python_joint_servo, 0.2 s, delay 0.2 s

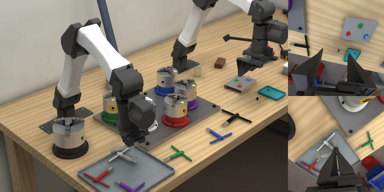R joints -6 24 88 72 79 20, 382 -287 74, -5 19 -98, 44 89 15, 5. L joints 0 23 79 76 87 2, 398 291 112, 3 -6 -100, -3 100 -6, 75. Camera 1301 -1113 920, -63 61 -49, 70 72 0
right.servo_j([-0.103, 0.418, 1.540, 1.254, 1.387, 0.343])
right.gripper.move(0.005)
left.servo_j([-0.007, 0.398, 1.379, 1.332, 1.513, 0.028])
left.gripper.move(0.075)

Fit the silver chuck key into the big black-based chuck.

right.servo_j([-0.257, 0.347, 1.657, 1.251, 1.383, 0.628])
right.gripper.move(0.000)
